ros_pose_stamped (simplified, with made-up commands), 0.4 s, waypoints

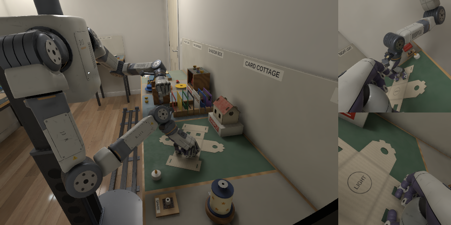R 468 -142 -4, 1 0 -100, 90 -44 1, 14, tips 18 26 106, 18 67 108, 6 44 72, -10 40 64, -21 39 58. L 398 124 149, 0 -44 -90, 0 90 -44, 50, tips 15 -2 125, 15 -91 126, 6 -44 74, -10 -40 66, -22 -39 60. Base. Camera 336 -685 504, 11 88 -47, 99 -15 -5
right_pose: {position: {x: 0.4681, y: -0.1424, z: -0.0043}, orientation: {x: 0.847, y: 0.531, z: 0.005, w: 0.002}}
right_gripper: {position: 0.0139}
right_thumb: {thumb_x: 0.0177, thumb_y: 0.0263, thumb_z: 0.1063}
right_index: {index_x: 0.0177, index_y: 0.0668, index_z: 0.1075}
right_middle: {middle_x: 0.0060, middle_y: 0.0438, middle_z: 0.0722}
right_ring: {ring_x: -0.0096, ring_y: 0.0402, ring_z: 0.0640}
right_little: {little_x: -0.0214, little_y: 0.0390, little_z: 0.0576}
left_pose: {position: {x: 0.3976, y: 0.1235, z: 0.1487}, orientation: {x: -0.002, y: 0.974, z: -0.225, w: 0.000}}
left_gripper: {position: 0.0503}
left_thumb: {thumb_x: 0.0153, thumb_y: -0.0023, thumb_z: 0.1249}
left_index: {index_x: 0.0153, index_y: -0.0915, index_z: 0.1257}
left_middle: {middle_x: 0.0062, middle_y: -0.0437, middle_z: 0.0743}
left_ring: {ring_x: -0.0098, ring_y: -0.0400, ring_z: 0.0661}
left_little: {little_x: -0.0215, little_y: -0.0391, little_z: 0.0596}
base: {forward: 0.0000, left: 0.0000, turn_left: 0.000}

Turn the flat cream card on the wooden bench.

right_pose: {position: {x: 0.4607, y: -0.1529, z: -0.0041}, orientation: {x: 0.772, y: 0.635, z: 0.005, w: 0.001}}
right_gripper: {position: 0.0000}
right_thumb: {thumb_x: 0.0177, thumb_y: 0.0323, thumb_z: 0.1043}
right_index: {index_x: 0.0187, index_y: 0.0598, index_z: 0.1055}
right_middle: {middle_x: 0.0060, middle_y: 0.0438, middle_z: 0.0675}
right_ring: {ring_x: -0.0096, ring_y: 0.0401, ring_z: 0.0594}
right_little: {little_x: -0.0202, little_y: 0.0400, little_z: 0.0549}
left_pose: {position: {x: 0.3975, y: 0.1224, z: 0.1485}, orientation: {x: -0.002, y: 0.974, z: -0.224, w: 0.000}}
left_thumb: {thumb_x: 0.0153, thumb_y: -0.0024, thumb_z: 0.1249}
left_index: {index_x: 0.0154, index_y: -0.0917, index_z: 0.1257}
left_middle: {middle_x: 0.0062, middle_y: -0.0437, middle_z: 0.0742}
left_ring: {ring_x: -0.0103, ring_y: -0.0400, ring_z: 0.0656}
left_little: {little_x: -0.0212, little_y: -0.0388, little_z: 0.0597}
base: {forward: -0.0001, left: 0.0006, turn_left: 0.000}
